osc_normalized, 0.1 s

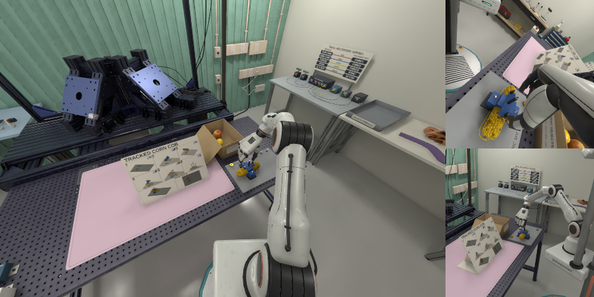R 643 -19 111, 3 4 -100, -47 88 2, 53, tips 21 15 177, 21 115 178, 9 62 105, -14 57 94, -30 55 84. Base. Camera 24 154 848, 71 -2 -71, -3 -100 0

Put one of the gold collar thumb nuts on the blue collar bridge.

[0.029, 0.068, -0.012, 0.032, -0.054, 0.013, 0.41, 0.000, 0.021, -0.037, 0.006, -0.028, -0.058, 0.000, 0.000, 0.000, 0.000, 0.000, 0.000, 0.000, 0.000, 0.000, 0.000, 0.000, 0.000]
